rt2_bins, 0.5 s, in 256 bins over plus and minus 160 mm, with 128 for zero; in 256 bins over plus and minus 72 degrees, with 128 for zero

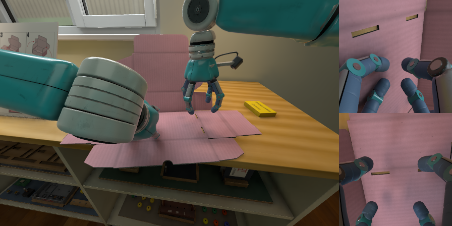R 492 -91 57, -2 -10 -99, -70 71 -6, 69, tips 0 -41 123, 41 0 123, 0 41 123, -41 0 123. L 444 63 23, 75 0 -66, 46 72 53, 24, tips 0 19 123, 18 0 123, 0 -19 123, -18 0 123. Base. Head 0 31. Camera 167 0 224, 86 0 -51, 0 -100 0

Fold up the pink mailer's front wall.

0 129 131 93 122 127 130 114 128 128 128 128 128 128 128 128 128 128 128 128 120 125 148 125 129 127 114 128 135 128 135 128 125 128 121 125 121 128 128 128 128 128 128 128
